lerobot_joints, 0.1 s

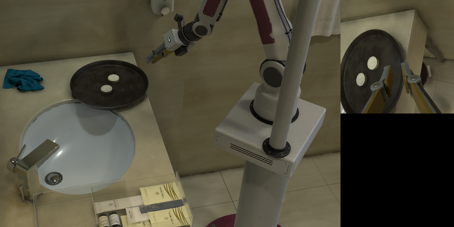R joints 7 22 141 -25 -27 -132, 520 -8 891, 67 11 -73, -32 -85 -42, 18. Camera -396 1473 2131, 37 -66 -65, -86 -51 4
{"j1.pos": 7.1, "j2.pos": 22.2, "j3.pos": 141.3, "j4.pos": -24.6, "j5.pos": -27.4, "j6.pos": -131.7, "grip.pos": 13}

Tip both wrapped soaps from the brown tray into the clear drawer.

{"j1.pos": 7.6, "j2.pos": 27.4, "j3.pos": 141.5, "j4.pos": -16.9, "j5.pos": -36.1, "j6.pos": -137.7, "grip.pos": 13}
